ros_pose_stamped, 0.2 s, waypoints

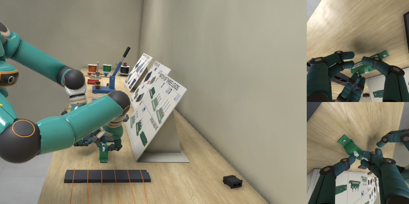R 480 -35 50, -8 62 -78, -77 46 44, 12, tips 0 -14 144, 12 16 146, -12 14 146. L 419 9 31, 23 -18 -96, 63 77 0, 15, tips 0 17 130, 12 -15 130, -12 -15 131. Base. Camera 421 -1020 435, 21 95 -22, 98 -19 9
right_pose: {position: {x: 0.4801, y: -0.0355, z: 0.0500}, orientation: {x: -0.418, y: 0.846, z: 0.312, w: 0.107}}
right_gripper: {position: 0.0122}
right_thumb: {thumb_x: 0.0000, thumb_y: -0.0144, thumb_z: 0.1437}
right_index: {index_x: 0.0115, index_y: 0.0162, index_z: 0.1464}
right_middle: {middle_x: -0.0115, middle_y: 0.0136, middle_z: 0.1459}
left_pose: {position: {x: 0.4186, y: 0.0086, z: 0.0308}, orientation: {x: 0.332, y: 0.932, z: -0.048, w: 0.139}}
left_gripper: {position: 0.0146}
left_thumb: {thumb_x: 0.0000, thumb_y: 0.0167, thumb_z: 0.1299}
left_index: {index_x: 0.0115, index_y: -0.0153, index_z: 0.1304}
left_middle: {middle_x: -0.0115, middle_y: -0.0147, middle_z: 0.1308}
base: {forward: 0.0000, left: 0.0000, turn_left: 0.000}

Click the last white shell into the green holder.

right_pose: {position: {x: 0.4805, y: -0.0362, z: 0.0499}, orientation: {x: -0.418, y: 0.847, z: 0.311, w: 0.106}}
right_gripper: {position: 0.0224}
right_thumb: {thumb_x: 0.0000, thumb_y: -0.0229, thumb_z: 0.1457}
right_index: {index_x: 0.0115, index_y: 0.0167, index_z: 0.1465}
right_middle: {middle_x: -0.0115, middle_y: 0.0150, middle_z: 0.1464}
left_pose: {position: {x: 0.4191, y: 0.0087, z: 0.0307}, orientation: {x: 0.332, y: 0.932, z: -0.048, w: 0.139}}
left_gripper: {position: 0.0144}
left_index: {index_x: 0.0115, index_y: -0.0154, index_z: 0.1304}
left_middle: {middle_x: -0.0115, middle_y: -0.0149, middle_z: 0.1309}
base: {forward: 0.0000, left: 0.0001, turn_left: 0.000}
